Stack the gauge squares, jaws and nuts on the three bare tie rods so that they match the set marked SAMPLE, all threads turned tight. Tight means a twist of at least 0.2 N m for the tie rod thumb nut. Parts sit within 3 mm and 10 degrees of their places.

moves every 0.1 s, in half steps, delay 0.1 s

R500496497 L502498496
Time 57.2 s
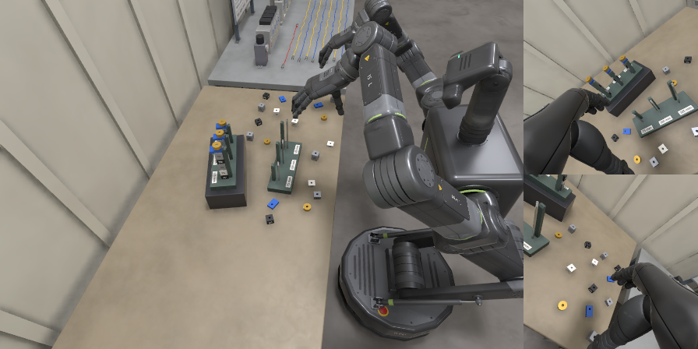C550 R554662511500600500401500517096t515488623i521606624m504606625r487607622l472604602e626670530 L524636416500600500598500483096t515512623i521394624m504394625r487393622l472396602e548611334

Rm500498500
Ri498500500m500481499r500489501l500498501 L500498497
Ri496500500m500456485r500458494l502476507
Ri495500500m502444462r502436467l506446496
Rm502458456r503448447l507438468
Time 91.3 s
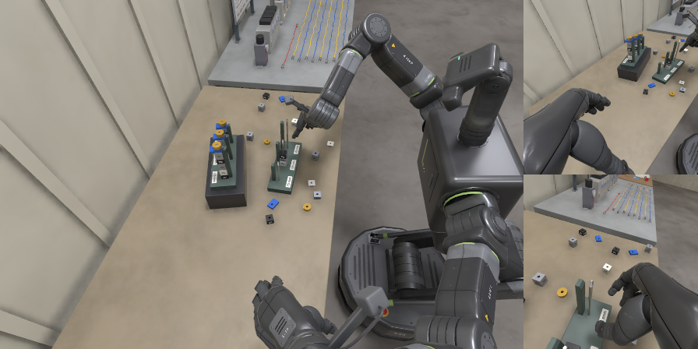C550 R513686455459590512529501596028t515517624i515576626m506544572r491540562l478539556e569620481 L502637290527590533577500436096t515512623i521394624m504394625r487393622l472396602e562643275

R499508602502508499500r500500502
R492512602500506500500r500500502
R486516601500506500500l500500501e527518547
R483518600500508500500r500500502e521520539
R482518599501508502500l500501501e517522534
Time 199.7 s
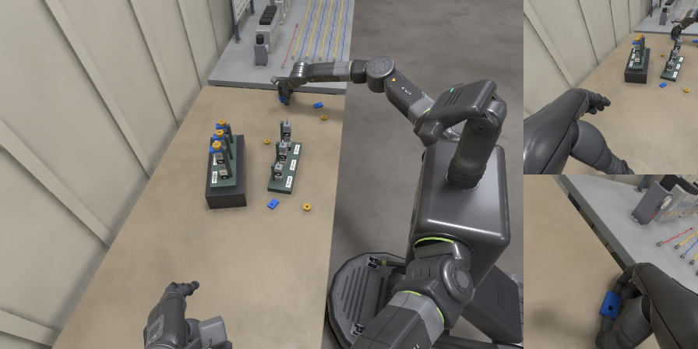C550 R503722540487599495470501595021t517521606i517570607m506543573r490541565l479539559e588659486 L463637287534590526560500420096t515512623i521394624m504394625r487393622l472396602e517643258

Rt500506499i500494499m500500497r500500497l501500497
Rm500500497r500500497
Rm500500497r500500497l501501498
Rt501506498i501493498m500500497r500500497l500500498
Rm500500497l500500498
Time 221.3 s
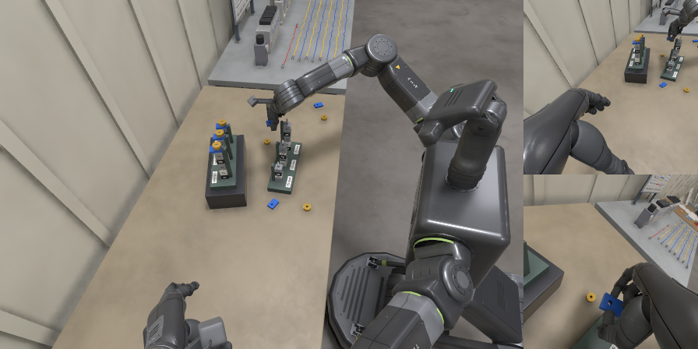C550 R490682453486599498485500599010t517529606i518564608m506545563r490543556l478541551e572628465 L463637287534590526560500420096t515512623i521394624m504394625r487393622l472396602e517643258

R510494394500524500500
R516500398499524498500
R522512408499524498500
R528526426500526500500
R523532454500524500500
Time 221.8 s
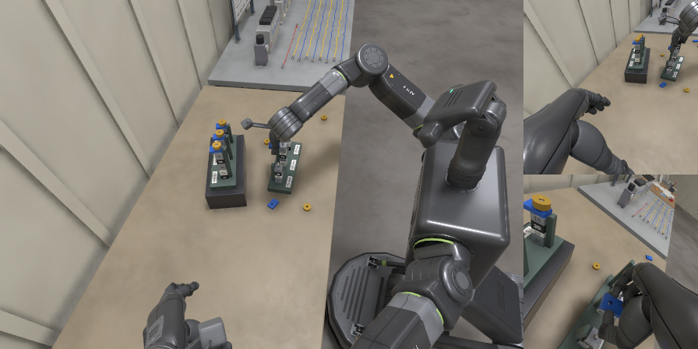C550 R493682425486599501508500600010t517529606i518564608m506545563r490543556l478541551e559625447 L463637287534590526560500420096t515512623i521394624m504394625r487393622l472396602e517643258

R515532480497520500500e483508476
R509522496497514500500e491502484
R506508501e496500491
hold
hold
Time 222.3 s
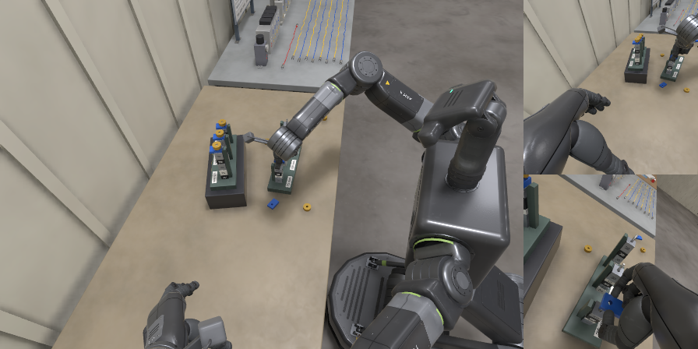C550 R496689418486599503524500597010t517529606i518564608m506545563r490543556l478541551e556627441 L463637287534590526560500420096t515512623i521394624m504394625r487393622l472396602e517643258

hold
R503498500
R503502500500498500500
R504508502500496500500
R504516502500496500500
R504520502
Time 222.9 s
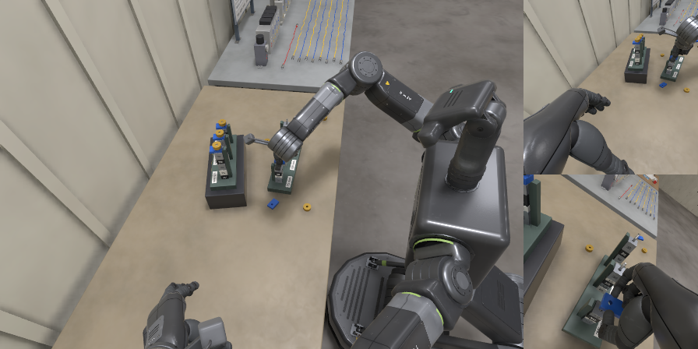C550 R496691418487599503522500598010t517529606i518564608m506545563r490543556l478541551e556627441 L463637287534590526560500420096t515512623i521394624m504394625r487393622l472396602e517643258

R503516500
hold
hold
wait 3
R502496503
hold
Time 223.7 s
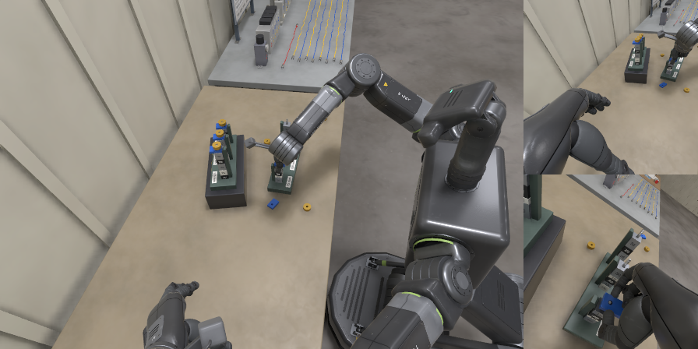C550 R496694418487599503521500598010t517529606i518564608m506545563r490543556l478541551e555629442 L463637287534590526560500420096t515512623i521394624m504394625r487393622l472396602e517643258

hold
R504498502
hold
hold
R504506502
R504514502
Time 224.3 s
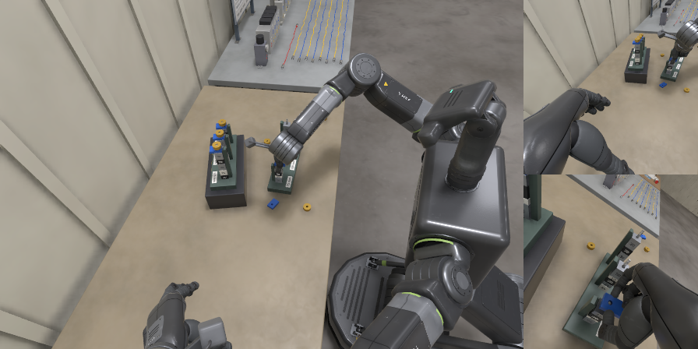C550 R496694418487599503521500598010t517529606i518564608m506545563r490543556l478541551e555629442 L463637287534590526560500420096t515512623i521394624m504394625r487393622l472396602e517643258

R503518500
R503516500
R504510502
hold
hold
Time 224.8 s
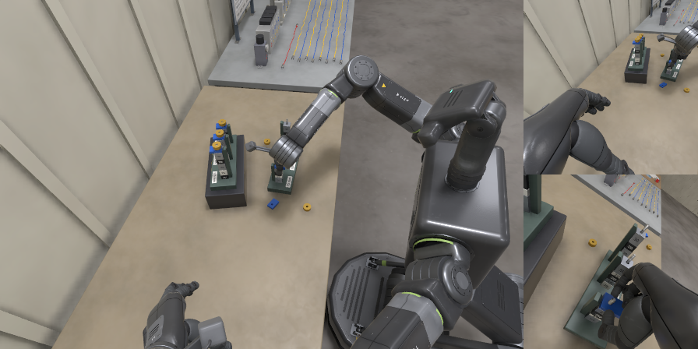C550 R496697418486599503521500598010t517529606i518564608m506545563r490543556l478541551e554630442 L463637287534590526560500420096t515512623i521394624m504394625r487393622l472396602e517643258

Rt500502499i501496499
R502498503t499500500i500499500
Rt500499500i500501500
R503496500t500498500i500502500
R503496500t500497500i500503500
R501494502t500497501i500503500
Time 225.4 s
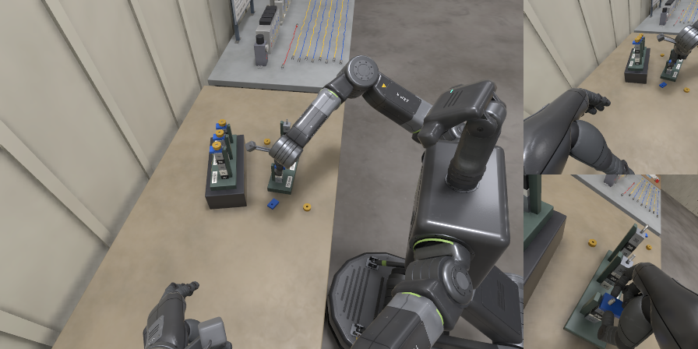C550 R496697418487599503521500598013t517527606i518566608m506545563r490543556l478541551e554630442 L463637287534590526560500420096t515512623i521394624m504394625r487393622l472396602e517643258

R501484502500494500500t499495500i499505500m500499504r500498503l500499502
R503474500500486500500m500498507r500497504l500498505
R502462496499476498500t500498499m500499509r500498507
R500456490499468496500r500500504
R495466476501466494500m500501504r500500503l501500502
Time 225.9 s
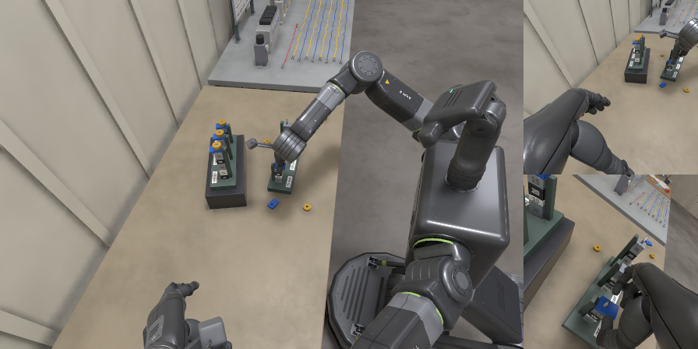C550 R496691418488599501508500600020t516522606i517571608m506543571r490540561l478539556e556628444 L463637287534590526560500420096t515512623i521394624m504394625r487393622l472396602e517643258

R490484463499464496500m500500503r500500502
R489504457500464497500r500500502l500500502
R490520458500464497500r500500502l500500502
R491528460502464496500r500500502
R493532463502464496500
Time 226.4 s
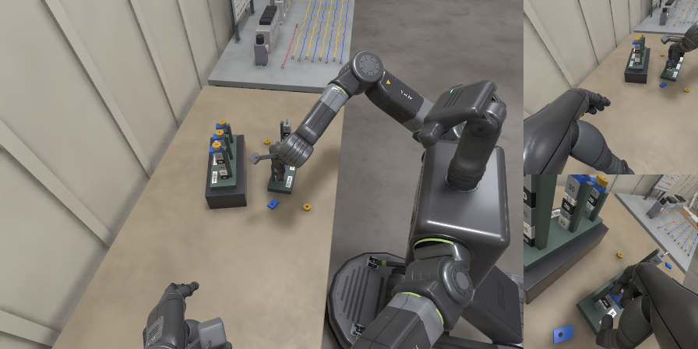C550 R493691407492600498474500597019t517523606i517571608m506543574r490541565l478539559e556627441 L463637287534590526560500420096t515512623i521394624m504394625r487393622l472396602e517643258

R493536466500464497500
R493538470500464497500
R494540475502466496500e489516495
R495542476502466496500e489516495
R497544482500464497500e491518501
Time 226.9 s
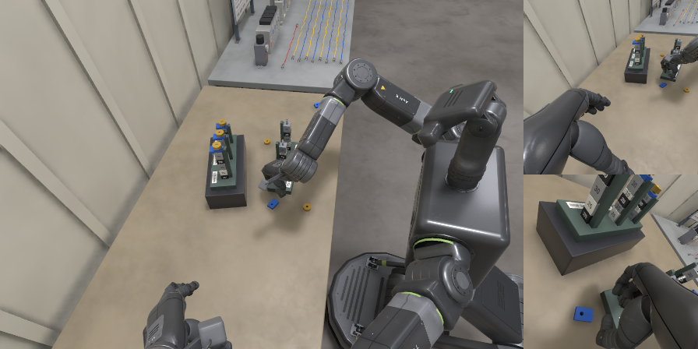C550 R490702399497600498444500583019t517523606i517571608m506543574r490541566l478539559e552631440 L463637287534590526560500420096t515512623i521394624m504394625r487393622l472396602e517643258

R499548488502464499500e493520507
R501546494502470499500e491526509
R500540497502476499500
R502524499502486499500
R503506500
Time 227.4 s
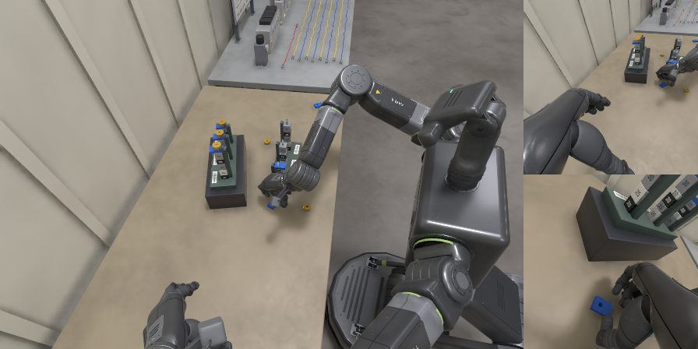C550 R489714396500600500423500564019t517523606i517571608m506543574r490541566l478539559e551637442 L463637287534590526560500420096t515512623i521394624m504394625r487393622l472396602e517643258

hold
hold
R500510503
R496524505
R498530504498498501500
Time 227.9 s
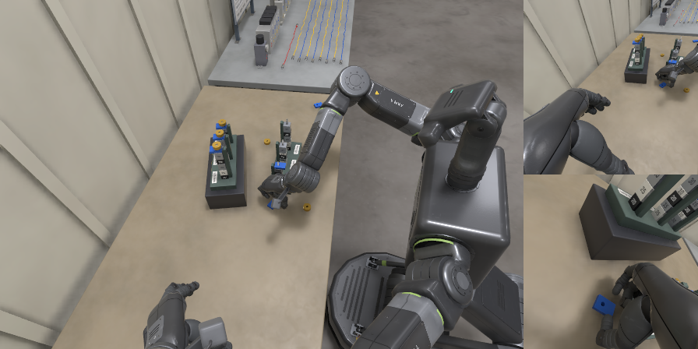C550 R489717396500600500423500563019t517523606i517571608m506543574r490541566l478539559e550638442 L463637287534590526560500420096t515512623i521394624m504394625r487393622l472396602e517643258

R500528503
R501516502500500500500
hold
hold
hold
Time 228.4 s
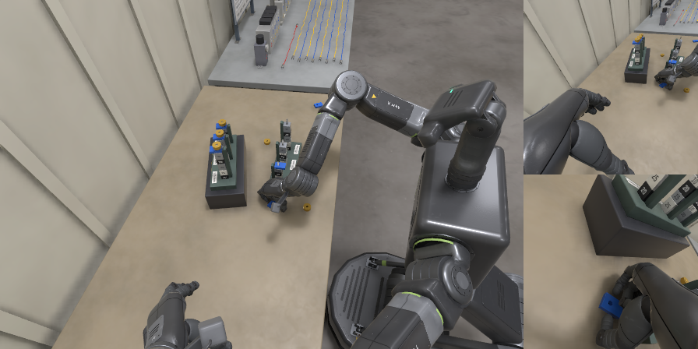C550 R489721396500600500422500563019t517523606i517571608m506543574r490541566l478539559e549641442 L463637287534590526560500420096t515512623i521394624m504394625r487393622l472396602e517643258

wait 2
Rt501505500i501495500
hold
Ri500495500
Rt500502500i500495500
Ri501495500
Rt500502500i500498500
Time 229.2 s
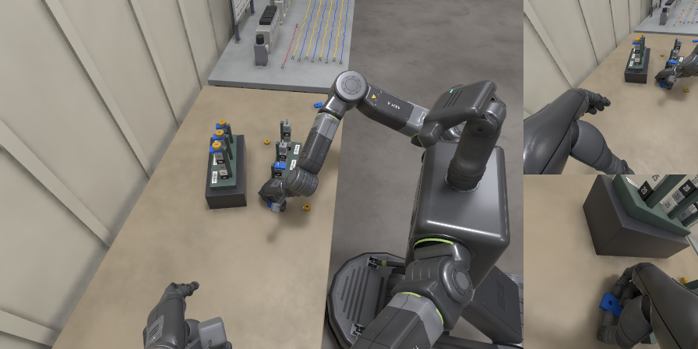C550 R489722396500600500422500563012t518527606i517565608m506543574r490541566l478539559e549641442 L463637287534590526560500420096t515512623i521394624m504394625r487393622l472396602e517643258

Rt500500499
Rt500502498i500497498m500500498r500500498l501500499
Rt500504498i501495497m500500497r500500497l501500497
Rm500500497
Rt500505499i501494498m500500497r500500497
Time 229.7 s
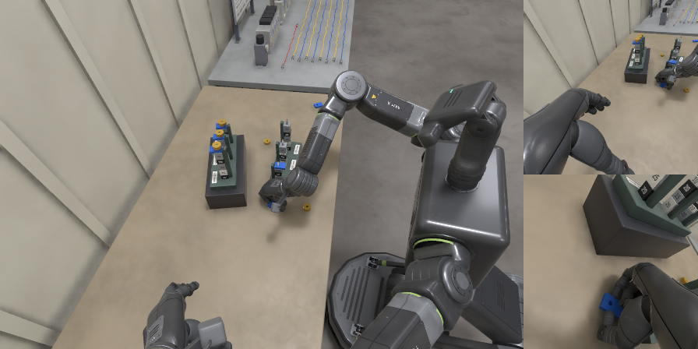C550 R489722396500600500422500563010t517528606i518563607m506543573r490541564l479539558e549641442 L463637287534590526560500420096t515512623i521394624m504394625r487393622l472396602e517643258

Ri501493498m500500497r500500497l500500498
Rm500500497l500500498
Rm500500497r500500497l500501498
hold
Rm500500497r500501497l500501498
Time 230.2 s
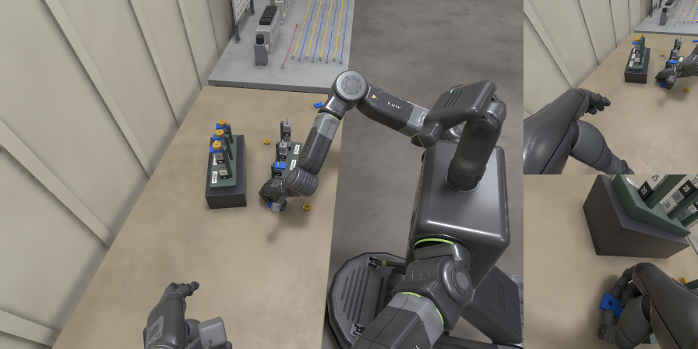C550 R489721396500600500422500563010t518529606i518564608m507543568r490540560l479540554e549641442 L463637287534590526560500420096t515512623i521394624m504394625r487393622l472396602e517643258

R503494500500504500500
R503484500500510500500m500500497l500501498
R503466500500518500500m500501498r499501498
R502446503500528500500
R503426505500534500500
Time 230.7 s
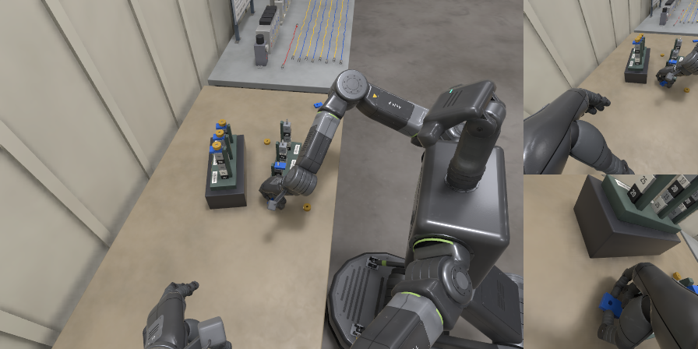C550 R489717397500600500429500571010t518529607i518564608m507544564r490542557l478541552e549640440 L463637287534590526560500420096t515512623i521394624m504394625r487393622l472396602e517643258

R505416511500536500500m500501499r500501499l500500499
R508414519500536500500
R510416532500536500500
R515422546500538500500
R518432556500536500500
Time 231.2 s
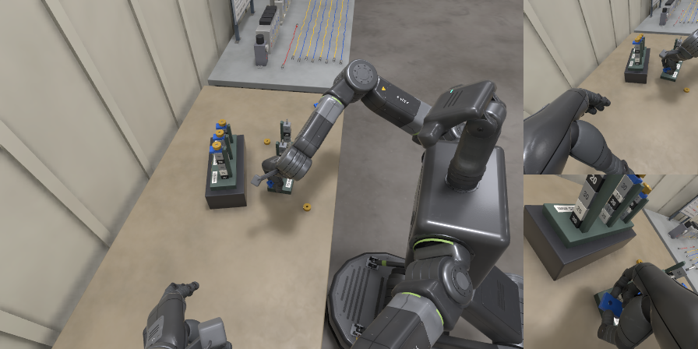C550 R490695402500600500457500590010t518529607i518564608m506545563r490543555l478542551e552630437 L463637287534590526560500420096t515512623i521394624m504394625r487393622l472396602e517643258

R520444566500536500500
R522454575500536500500
R524466581502538499500e524484527
R526474585502536499500e524488530
R527482582500536500500e520496532
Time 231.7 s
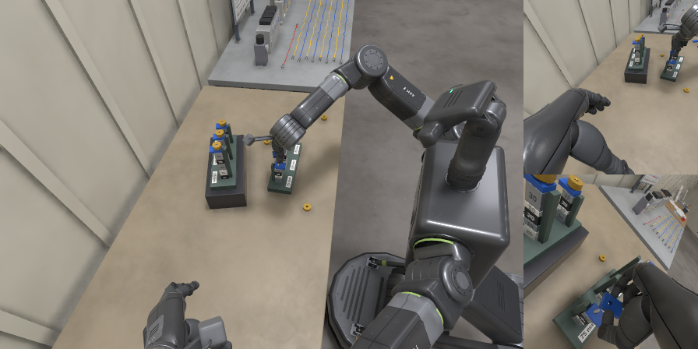C550 R496682421500600500491500600010t518529607i518564608m506545563r490543555l478542551e559624444 L463637287534590526560500420096t515512623i521394624m504394625r487393622l472396602e517643258

R524492579500536500500e520496528
R521500564500534500500e511490509
R515506541502530499500e503494498
R510510520502520499500e497502495
R503506508500510500500
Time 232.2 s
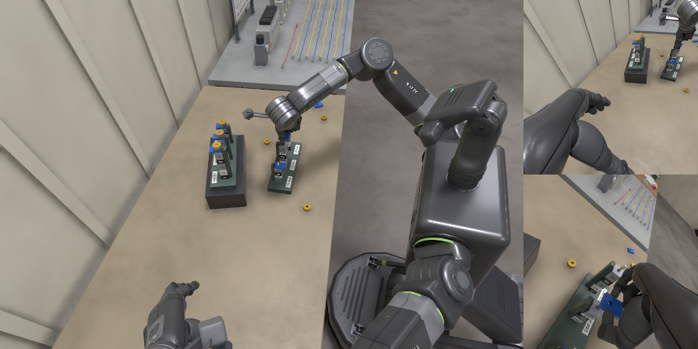C550 R501682437500600500521500598010t518529607i518564608m506545563r490543555l478542551e564622450 L463637287534590526560500420096t515512623i521394624m504394625r487393622l472396602e517643258

R502498503
hold
hold
R504502499500494500500
R506506498500492500500
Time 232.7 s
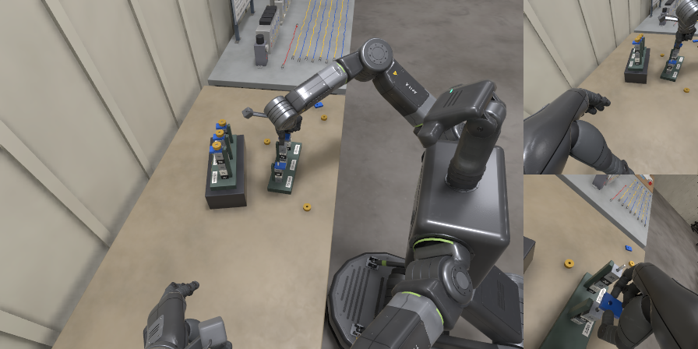C550 R501683438500600500523500597010t518529607i518564608m506545563r490543555l478542551e564623450 L463637287534590526560500420096t515512623i521394624m504394625r487393622l472396602e517643258

R504506499
R504506502
R504512502
R503516500
R503512500
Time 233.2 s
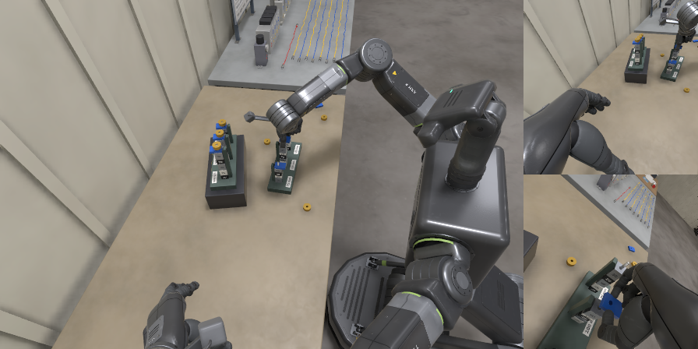C550 R501686438500600500520500598010t518529607i518564608m506545563r490543555l478542551e564623451 L463637287534590526560500420096t515512623i521394624m504394625r487393622l472396602e517643258

hold
hold
hold
R503504500500496500500
R503514500500492500500
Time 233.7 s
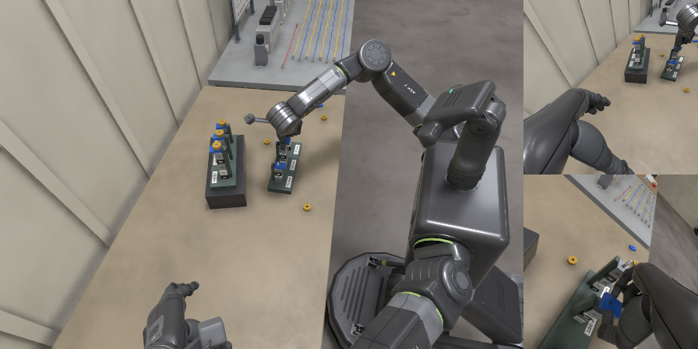C550 R501687438500600500520500598010t518529607i518564608m506545563r490543555l478542551e563624452 L463637287534590526560500420096t515512623i521394624m504394625r487393622l472396602e517643258

R504518502500492500500
R504514502500494500500
R504508502500496500500
hold
hold
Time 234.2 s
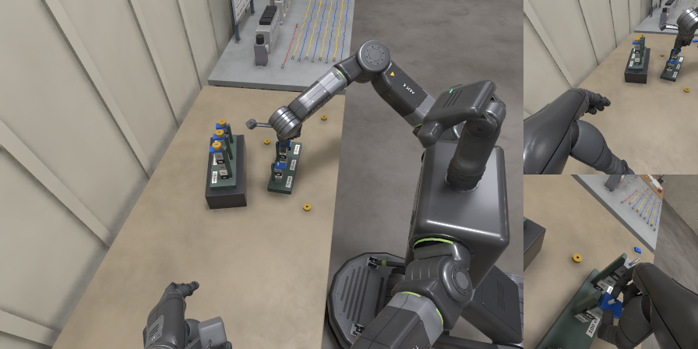C550 R501691438500600500514500599010t518529607i518564608m506545563r490543555l478542551e563625453 L463637287534590526560500420096t515512623i521394624m504394625r487393622l472396602e517643258

hold
Rt500502499i501496498
R503498500t500500501i500499500
Rt500499500i500501500
Rt500498500i500502500
R503496500t500497500i500503500
R504494502t499496501i499503500
R508486501500498503500t499494500i499506500m500499504r500499504l500499503
R517476500500496503500t499497499m500499506
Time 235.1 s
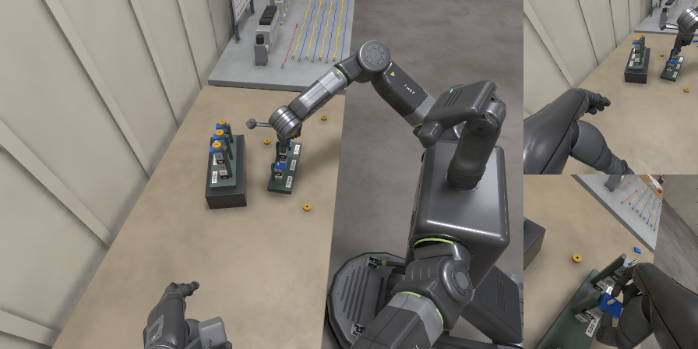C550 R502690438501600500514500599017t518525607i517567608m506545563r490543556l478541551e563625453 L463637287534590526560500420096t515512623i521394624m504394625r487393622l472396602e517643258

R531456505500494503500i500503499r500498507l501498506
R542444517500492503500m500500506r500499504l501499503
R552452542501490504500m500500505
R555472566501490504500m500500505r500500502l500500502e573484554
R552496583500490503500r500500502
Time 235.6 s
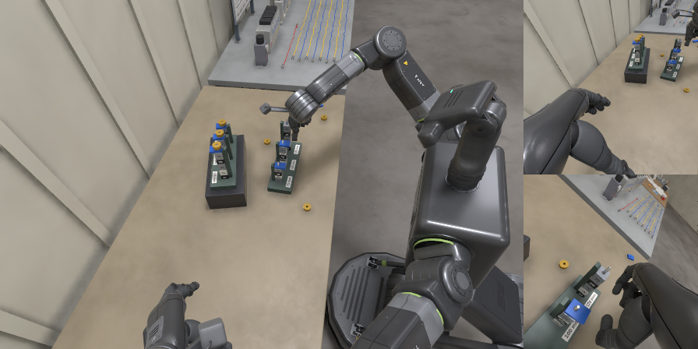C550 R511680444497600500507500600020t517522606i517571607m506544572r490541562l478540556e574620460 L463637287534590526560500420096t515512623i521394624m504394625r487393622l472396602e517643258

R546512588501490502500r500500502
R541524589501490502500r500500502l501500502
R537528586500490503500r500500502
R536532585501490504500e569534552
R534534586501490504500e569534544
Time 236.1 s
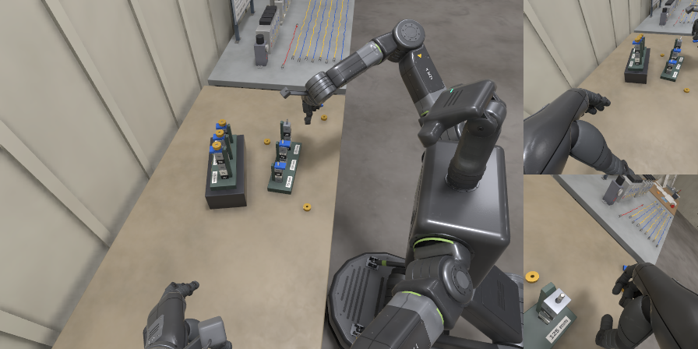C550 R522685467494600499497501600020t517522606i517571607m506544574r490541566l479539559e594625476 L463637287534590526560500420096t515512623i521394624m504394625r487393622l472396602e517643258

R534536586500490503500e567544543
R533540587500490503500e564566545
R530540587501490504500e565568539
R530542587501490504500e562570532
R531540584501490504500e559568524
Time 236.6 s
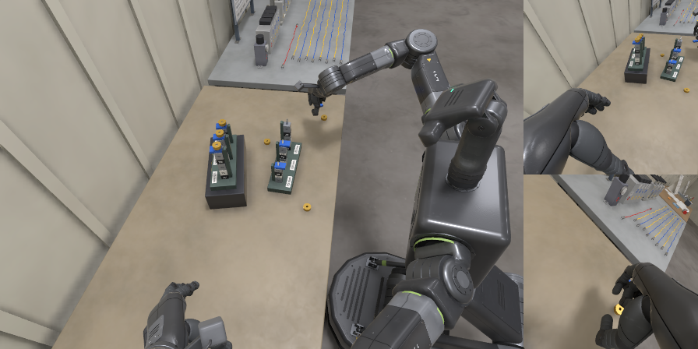C550 R531696491491600498487501599020t517522606i517571607m506544574r490541566l479539559e613639488 L463637287534590526560500420096t515512623i521394624m504394625r487393622l472396602e517643258

R529542582501490504500
R528542583501490504500
R528544583500490503500
R525542580501492504500
R525542576501492504500
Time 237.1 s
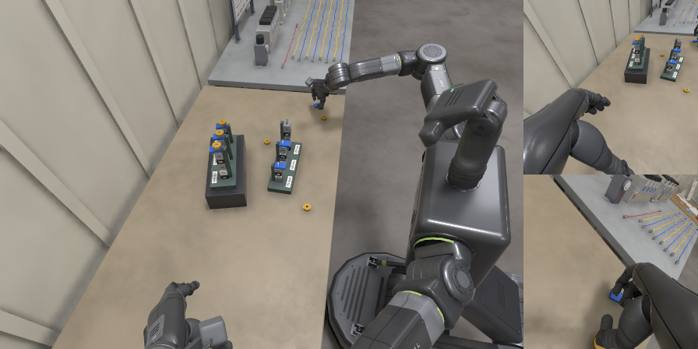C550 R538708513489599497477501597020t517522606i517571607m506544574r490541566l479539559e628654492 L463637287534590526560500420096t515512623i521394624m504394625r487393622l472396602e517643258

R520532559500492503500
R516522543500492503500
R509510523
hold
hold
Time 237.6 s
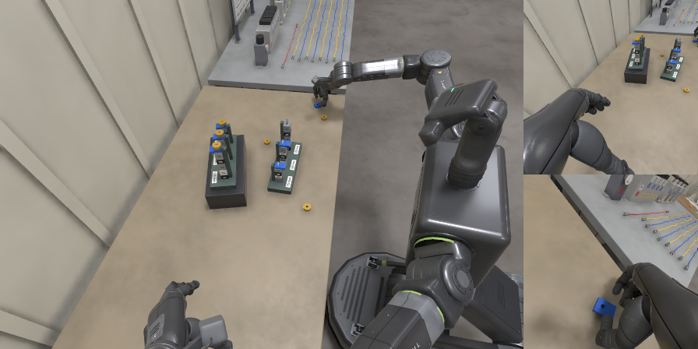C550 R542715526487599496472501596020t517522606i517571607m506544574r490541566l479539559e634659492 L463637287534590525560500420096t515512623i521394624m504394625r487393622l472396602e517643258

hold
R502498499
hold
R500498497
hold
R500498497
hold
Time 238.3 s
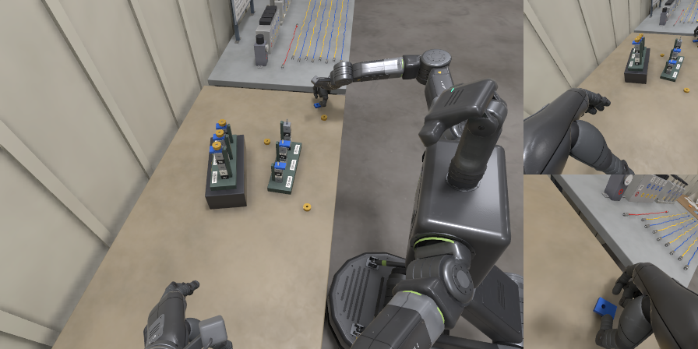C550 R541715525487599496472500596020t517522606i517571607m506544574r490541566l479539559e634659492 L463637287534590525560500420096t515512623i521394624m504394625r487393622l472396602e517643258

hold
hold
R501512502
R502526503
R502532503
R501526502e497512500
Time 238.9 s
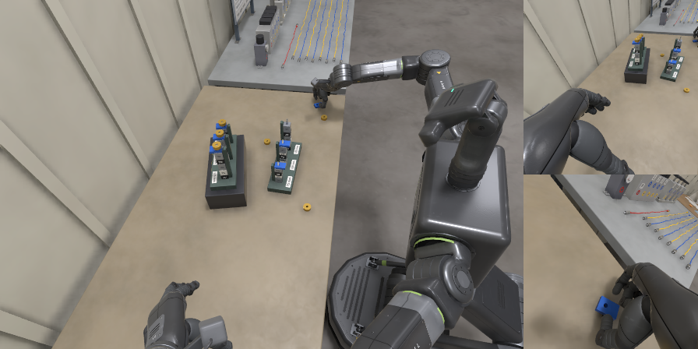C550 R541718525487599496472500596020t517522606i517571607m506544574r490541566l479539559e633660492 L463637287534590526560500420096t515512623i521394624m504394625r487393622l472396602e517643258

R502516499e500512500
R502504499
hold
hold
Rt500502500i500498500
Rt500505500i500495500
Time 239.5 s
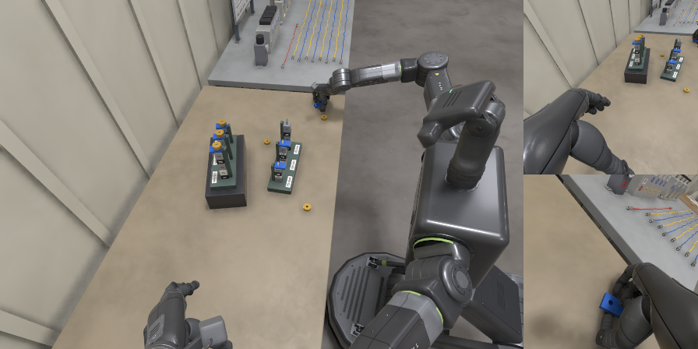C550 R541722526487599496472500596020t517523606i517571607m506544574r490541566l479539559e633662492 L463637287534590526560500420096t515512623i521394624m504394625r487393622l472396602e517643258

hold
Ri500496500
Ri500496500
Rt500501501i500496501
Rt500502500i500496500
Rt500499500i500499500
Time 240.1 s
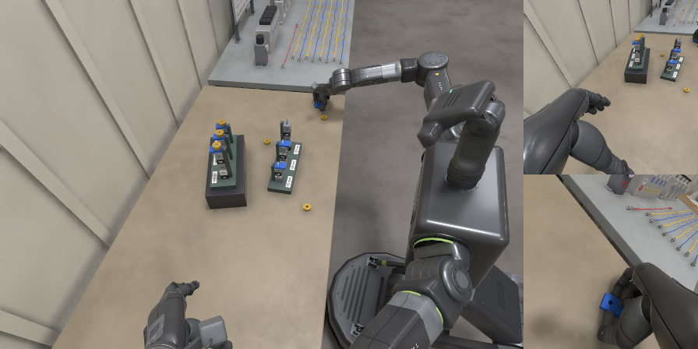C550 R541722526487599496472500596012t517527606i518564608m507544574r490541566l479539559e633662492 L463637287534590526560500420096t515512623i521394624m504394625r487393622l472396602e517643258

Rt500502499i500498499m500500499r500500499l500500499
Rt501504498i501496497m500500497r500500497l500500497
Rt501505498i501495497
Rt500506498i501493498m500500497r500500497
Ri501493498m500500497r500500497l501501498
Rm500500497l501501498
Rt500505498m500500497r500500497l501501498
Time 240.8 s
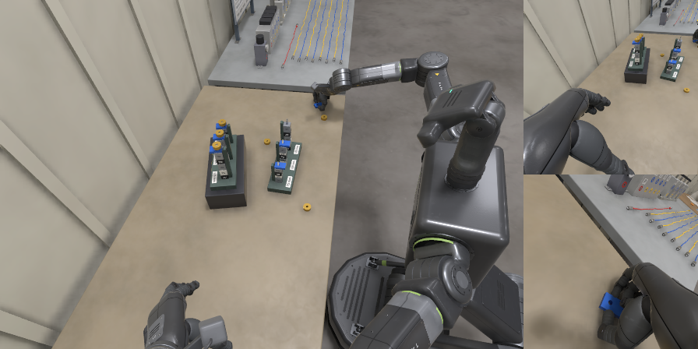C550 R541722526487599496472500596010t518529606i518564608m507544570r490541562l479540556e633662492 L463637287534590526560500420096t515512623i521394624m504394625r487393622l472396602e517643258

Rm500500497l500500498
R503498500m500500497r500501497l500500498
R502490499501504502500
R499478496501506502500m500500497r500501498l500501498
R493460483500510500500
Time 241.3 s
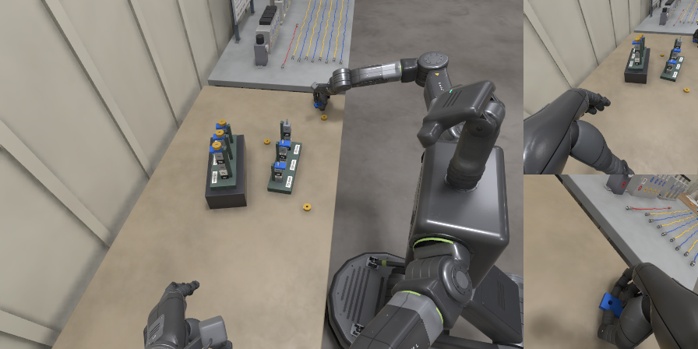C550 R542721526487599496473500596010t518529606i518564608m507544566r490541558l479540553e633662492 L463637287534590525560500420096t515512623i521394624m504394625r487393622l472396602e517643258

R484446467498514501500m500501498r500501498
R473436445500514500500
R465432427500514500500
R459432419500514500500
R457434415499514498500
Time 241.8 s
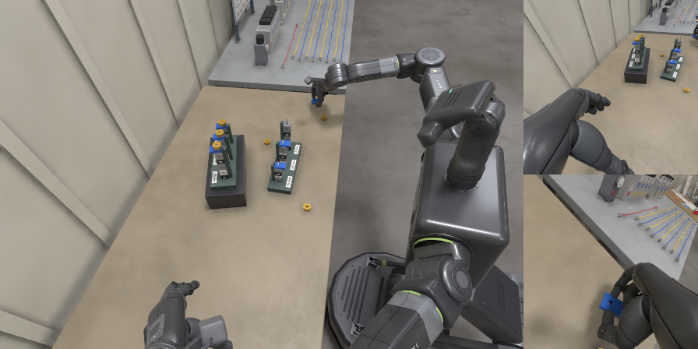C550 R536707515486599498484500599010t518529606i518564608m507545563r490542556l478541551e626656493 L463637287534590525560500420096t515512623i521394624m504394625r487393622l472396602e517643258

R458438414499516498500
R458440414500516500500
R458440414500514500500
R457442413499514498500e418446468
R457444413499514498500
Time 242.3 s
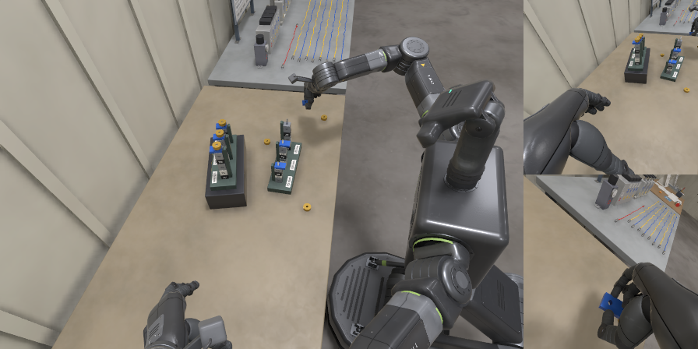C550 R524691492486599500499500600010t518529606i518564608m507545563r490542556l478541551e607645489 L463637287534590525560500420096t515512623i521394624m504394625r487393622l472396602e517643258

R456446411500514500500e422444453
R456450411498514501500e427428436
R457452413498514501500e433426427
R463462421500514500500e438440427
R470478433500514500500e446460435
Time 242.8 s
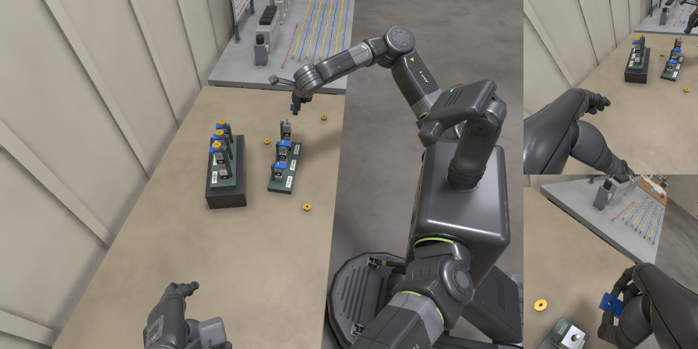C550 R511677467486599502513500599010t518529606i518564608m507545563r490542556l478541551e586627474 L463637287534590526560500420096t515512623i521394624m504394625r487393622l472396602e517643258

R481498460500514500500e460484457
R492514481498510501500
R499512496498506501500
R503504500
hold
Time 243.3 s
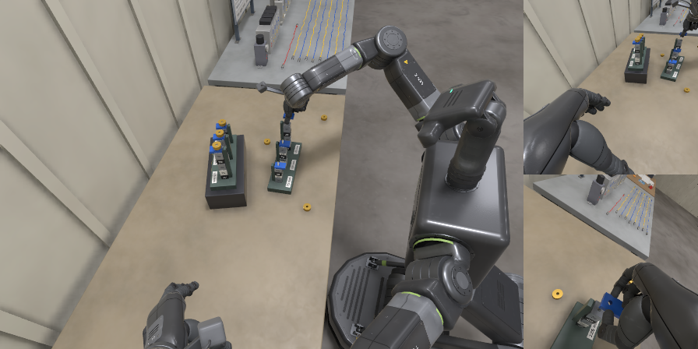C550 R505677457486599503523500597010t518529606i518564608m507545563r490542556l478541551e577623465 L463637287534590525560500420096t515512623i521394624m504394625r487393622l472396602e517643258

hold
R501504502500492500500
R502512503500488500500
R504518502500492500500
R503518500
